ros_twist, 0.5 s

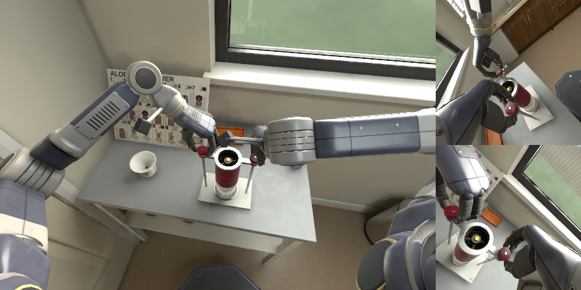R 402 -143 244, 0 0 -100, 98 -17 0, 18, tips 6 31 123, 23 65 126, 6 61 124, -10 43 56, -22 42 51. L 443 6 244, 0 -1 -100, 25 97 -1, 22, tips 16 -28 124, 25 -66 126, 6 -64 125, -10 -43 55, -22 -42 51. Base. Head -5 52. Camera 110 -10 683, 62 -5 -79, -9 -100 0

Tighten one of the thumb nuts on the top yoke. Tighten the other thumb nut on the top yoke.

right_twist: {linear: {x: -0.003, y: 0.001, z: 0.003}, angular: {x: 0.01, y: 0.00, z: 1.48}}
right_gripper: {position: 0.039}
right_thumb: {thumb_x: 0.009, thumb_y: -0.023, thumb_z: 0.002}
right_index: {index_x: 0.000, index_y: 0.015, index_z: 0.000}
right_middle: {middle_x: 0.002, middle_y: 0.028, middle_z: 0.003}
right_ring: {ring_x: 0.000, ring_y: -0.003, ring_z: 0.008}
right_little: {little_x: -0.001, little_y: -0.002, little_z: 0.006}
left_twist: {linear: {x: -0.001, y: 0.000, z: 0.000}, angular: {x: 0.02, y: 0.00, z: 1.47}}
left_gripper: {position: 0.039}
left_thumb: {thumb_x: 0.000, thumb_y: 0.014, thumb_z: 0.000}
left_index: {index_x: -0.003, index_y: -0.020, index_z: -0.001}
left_middle: {middle_x: -0.002, middle_y: -0.023, middle_z: 0.000}
left_ring: {ring_x: 0.000, ring_y: 0.003, ring_z: 0.006}
left_little: {little_x: -0.001, little_y: 0.002, little_z: 0.006}
cmd_vel: {linear: {x: 0.000, y: 0.001}, angular: {z: 0.001}}
head: {pan: 0.00, tilt: 0.00}
